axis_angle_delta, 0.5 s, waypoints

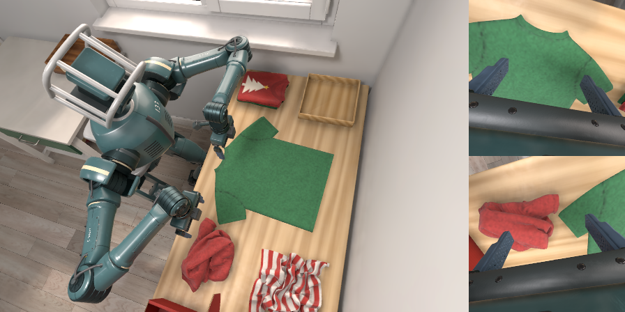R 338 -242 169, 0 0 -100, 0 100 0, 110. L 346 65 140, 0 0 -100, 0 100 0, 110. Base. Camera 648 -352 1045, -25 37 -89, 94 30 -14

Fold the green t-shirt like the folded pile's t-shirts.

right position: 0.0 0.0 0.0
left position: 0.0 0.0 0.0
base: 1.4 1.8 -1.0
